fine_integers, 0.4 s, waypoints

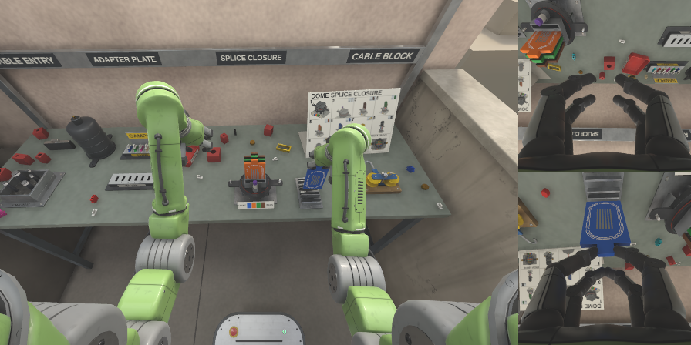R 612 -215 1014, 50 1 -86, -3 100 0, 17, tips 18 -15 146, 18 19 146, -18 5 146, -18 -5 146. L 584 188 1132, 50 0 -87, 0 100 0, 29, tips 18 23 147, 18 -22 146, -18 -22 146, -18 22 146. Base. Head 0 52. Camera 109 0 1600, 61 0 -79, 0 -100 0
61211,-21511,101376,-372,26153,95,1739,1829,-1469,14562,1842,1870,14583,-1842,477,14595,-1842,-463,14604,58376,18831,113225,-18,26203,49,2880,1842,2262,14675,1842,-2218,14641,-1842,-2179,14648,-1842,2168,14646,0,0,0,-5,9086

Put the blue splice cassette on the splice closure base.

61086,-19584,109977,-219,26158,-2,310,1829,813,13316,1842,-1730,12680,-1842,-2902,12198,-1842,3018,12211,58374,18813,113228,-19,26202,45,2875,1842,2269,14673,1842,-2269,14708,-1842,-2210,14657,-1842,2199,14655,-2,-45,0,2,9086
